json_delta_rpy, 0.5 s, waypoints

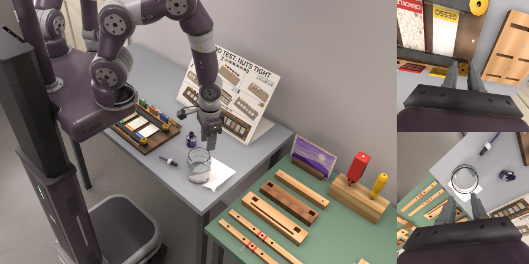R 242 -410 1000, 0 0 -100, 43 90 0, 37. L 286 303 888, 0 0 -100, -3 100 0, 26. Base. Camera -405 -969 1828, 54 50 -68, 70 -72 2

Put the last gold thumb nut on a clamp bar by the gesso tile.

{"right": {"position": {"x": 0.1, "y": -0.9, "z": -0.4}, "rotation": {"roll": -0.1, "pitch": 0.0, "yaw": 0.5}}, "left": {"position": {"x": -0.3, "y": -0.4, "z": -10.1}, "rotation": {"roll": 0.0, "pitch": -0.2, "yaw": 0.0}, "grip": 0.00}, "base": {"forward": 1.2, "left": 0.0, "turn_left": 0.0}}
